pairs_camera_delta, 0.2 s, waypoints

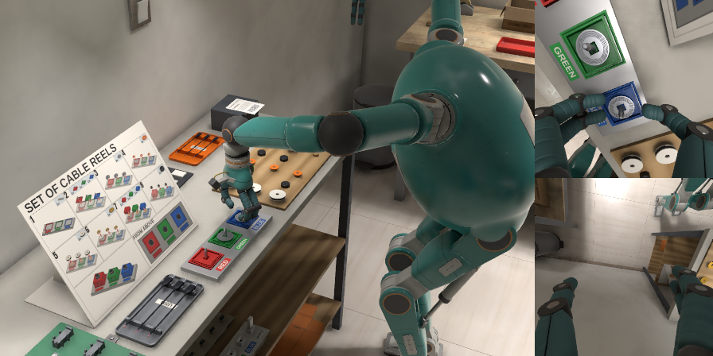R 308 -549 2379, 0 85 53, -25 51 -82, 126, tips 0 -75 146, 12 74 147, -12 74 147. L -74 89 1796, -2 85 53, -62 -42 66, 43, tips 0 31 129, 12 -30 131, -12 -30 131. Base. Camera 1058, 0 -85 -53

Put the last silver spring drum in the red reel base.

R: position x=+0 y=+0 z=+0 | L: position x=+20 y=-26 z=+43 rotation rx=+0.2 ry=+0.0 rz=-0.1 grip=-1 thumb thumb_x=+0 thumb_y=+0 thumb_z=+0 index index_x=+0 index_y=+0 index_z=+0 middle middle_x=+0 middle_y=+0 middle_z=+0 | base forward=+0 left=+0 turn_left=+0.0
